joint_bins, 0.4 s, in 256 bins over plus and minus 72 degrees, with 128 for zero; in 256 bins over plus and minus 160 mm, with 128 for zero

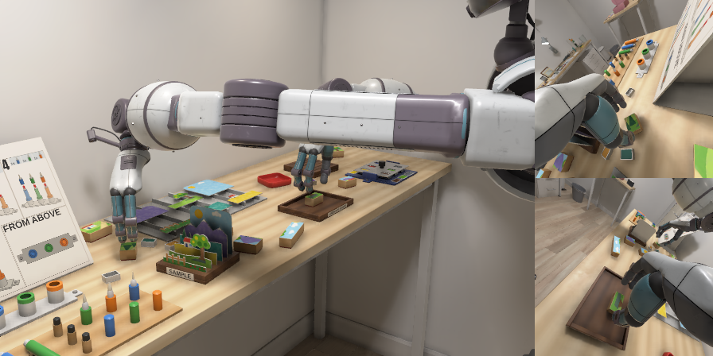R joints 70 65 -38 116 96 -72 -36, 610 -268 73, 1 0 -100, 27 96 0, 65, tips 22 16 153, 30 100 154, 5 101 154. L joints 122 13 -107 47 86 -112 150, 899 197 71, 0 0 -100, 50 -87 0, 59, tips 21 -19 153, 30 -98 155, 6 -98 154. Torso joints 408. Base. Camera 150 1229 571, 36 -89 -30, -93 -37 0

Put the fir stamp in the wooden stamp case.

124 127 127 127 125 131 125 139 128 128 128 128 128 128 128 128 128 128 128 128 128 128 128 128 128 128 128 128 128 128 128 128 128 128 128 128 128 128
